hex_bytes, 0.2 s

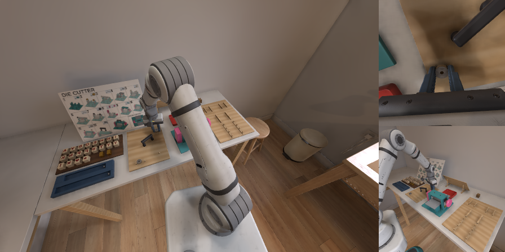R -214 634 526, 0 100 -1, -98 0 -18, 23. Base. Camera 657, 0 75 66, 100 0 0

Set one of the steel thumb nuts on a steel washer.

8027EE7AC8028037B8FED800800800
